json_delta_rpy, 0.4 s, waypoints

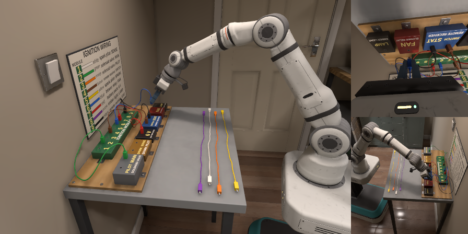R 763 -63 948, 55 15 -82, -25 97 0, 11. Base. Camera 279 785 1350, 36 -81 -46, -92 -39 -4

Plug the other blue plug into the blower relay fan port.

{"arm": {"position": {"x": -3.6, "y": -1.0, "z": -14.4}, "rotation": {"roll": -0.1, "pitch": 0.2, "yaw": 0.1}, "grip": 0.00}, "base": {"forward": 0.1, "left": 0.0, "turn_left": 0.0}}
